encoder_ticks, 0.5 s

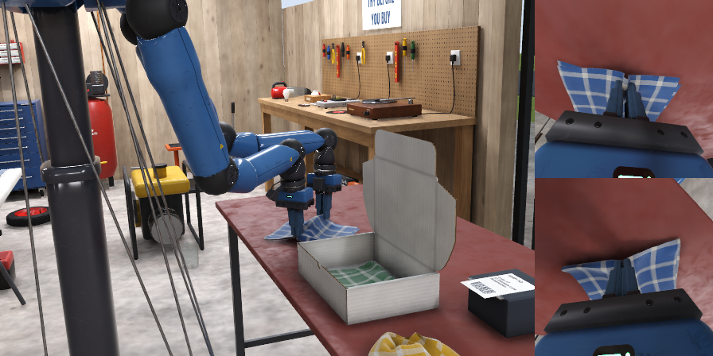R joints -41 16 78 0 -90 -2, 440 96 37, 6 5 -100, -68 73 0, 3. L joints 1 24 67 5 -96 -138, 561 207 37, -9 -9 -99, 68 -73 1, 11. Torso joints 724. Base. Camera -20 -1316 527, 25 94 -22, 96 -27 -5
1582,2233,2941,2047,1026,2027,3,2064,2322,2805,2107,958,478,11,724,0,0,2048

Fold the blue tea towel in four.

1550,2213,3141,1998,845,1989,6,2062,2228,3120,2113,802,555,5,725,0,0,2048
